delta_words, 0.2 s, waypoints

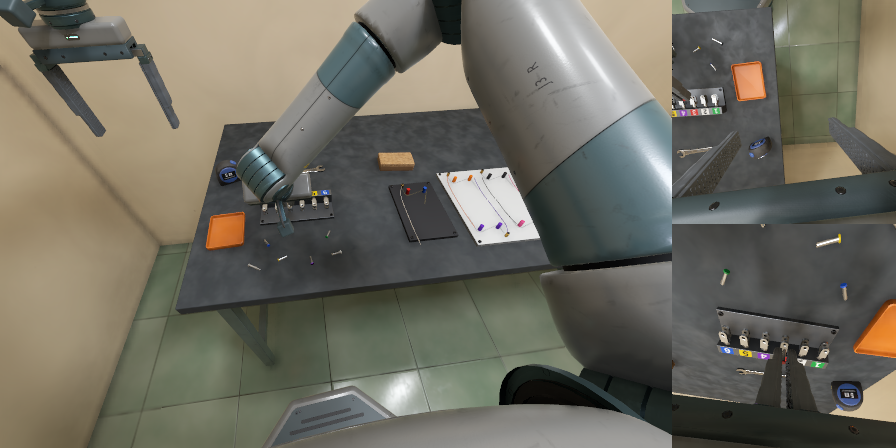R -122 474 471, -6 81 58, -99 2 -13, 7. L -395 273 484, 0 100 0, -98 0 -21, 128. Camera 546, 0 77 64, 100 0 0

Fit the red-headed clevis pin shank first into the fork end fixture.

R down 3 tipaway 0 close 3 L right 0 tipaway 0
